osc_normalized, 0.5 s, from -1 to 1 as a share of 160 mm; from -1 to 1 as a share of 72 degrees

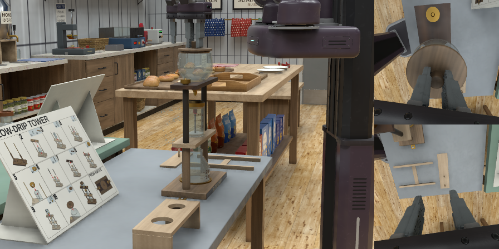R 348 -349 447, 0 0 -100, 97 -24 0, 44. L 309 -72 446, 0 0 -100, 84 -54 0, 22. Base. Camera 354 1727 527, -1 -98 -18, -100 1 -1

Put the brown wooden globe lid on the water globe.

[0.000, 0.000, 0.000, 0.000, 0.000, 0.000, 0.06, -0.004, -0.001, -0.041, 0.000, 0.000, 0.000, 0.72, 0.000, 0.000, 0.000]
